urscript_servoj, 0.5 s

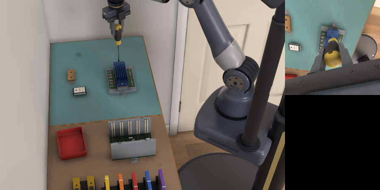R joints -1 43 52 1 84 -158, 621 15 216, 1 1 -100, -36 -93 -1, 31. Torso joints 482. Base. Camera -256 1214 1245, 38 -61 -69, -85 -53 0
servoj([-0.0229, 0.7538, 0.9147, 0.0088, 1.4671, -2.7530])
rq_move(184)
set_torso([0.482])
set_base([0.000, 0.000, 0.0000])

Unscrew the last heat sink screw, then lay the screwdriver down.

servoj([-0.0236, 0.7500, 0.9043, 0.0075, 1.4813, -2.7350])
rq_move(255)
